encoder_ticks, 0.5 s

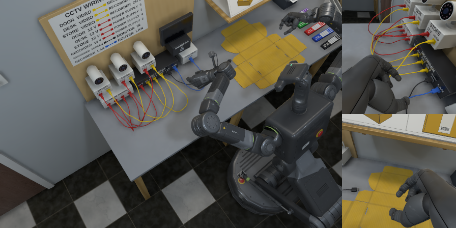R joints 152 76 -85 112 -78 87 -114, 463 -300 1055, 12 46 -88, 97 -25 0, 14, tips 15 26 125, 15 67 125, 6 43 74, -10 40 66, -21 39 60. L joints 152 40 -113 113 -105 95 -15, 592 222 973, 67 -17 -72, -12 -99 12, 22, tips 15 -21 124, 15 -73 125, 6 -43 74, -10 -40 66, -21 -39 60. Torso joints 101. Base. Camera -36 825 2246, 37 -26 -89, -63 -78 -3
3776,2908,1079,3323,1160,3040,747,14,15,26,125,15,67,125,6,43,74,-10,40,66,-21,39,60,3777,2507,758,3334,848,3129,1881,22,15,-21,124,15,-73,125,6,-43,74,-10,-40,66,-21,-39,60,101,0,0,2048

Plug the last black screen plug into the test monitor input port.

3778,2906,1080,3325,1160,3042,750,14,14,26,124,15,67,125,6,43,74,-10,40,66,-21,39,60,3778,2511,758,3337,847,3129,1880,22,15,-21,124,15,-73,125,6,-43,74,-10,-40,66,-21,-39,60,101,9,-33,2065
